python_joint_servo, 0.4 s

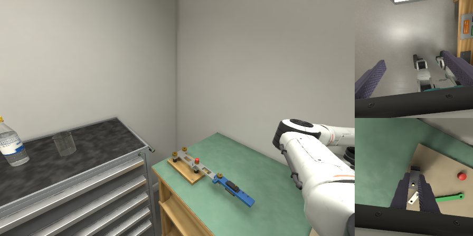R joints 78 57 105 64 94 83 -48, 53 -773 50, 0 0 -100, -97 -26 0, 19. L joints 125 39 -99 102 -61 98 -117, 409 163 319, 0 0 -100, 0 -100 0, 128. Torso joints 409. Base. Head -40 25. Camera 141 -59 561, 70 -58 -42, -64 -77 0
right.servo_j([1.367, 0.999, 1.828, 1.125, 1.632, 1.448, -0.834])
right.gripper.move(0.019)
left.servo_j([2.184, 0.675, -1.722, 1.777, -1.056, 1.707, -2.039])
left.gripper.move(0.128)
torso.move(0.409)
base.move(0.000, 0.000, 0.000)
head.move(-0.696, 0.437)

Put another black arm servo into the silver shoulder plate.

right.servo_j([1.413, 0.996, 1.739, 1.142, 1.632, 1.503, -0.839])
right.gripper.move(0.000)
